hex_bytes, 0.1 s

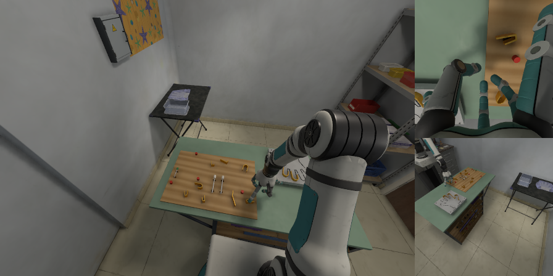R 304 800 421, 0 100 1, -47 -1 88, 28, tips 0 -22 147, 113 -37 129, 13 18 147, -13 18 147, -113 -37 129. Base. Head 11 44. Camera 1713, 0 70 72, 100 0 0

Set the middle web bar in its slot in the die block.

8DE7C48038117EA8B7D1B800800800800800800800800800800800800800800800800800800800800
